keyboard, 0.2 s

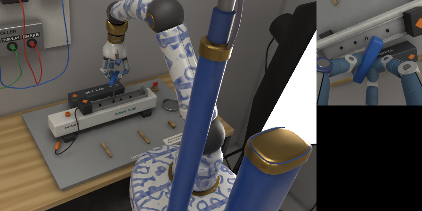R -84 751 1128, -2 100 -1, -95 -1 31, 9, tips 0 -18 145, 6 8 142, -3 8 141. Base. Camera 1797, 7 61 79, 99 -11 0

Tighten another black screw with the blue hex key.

> d2 w2 e24 z27
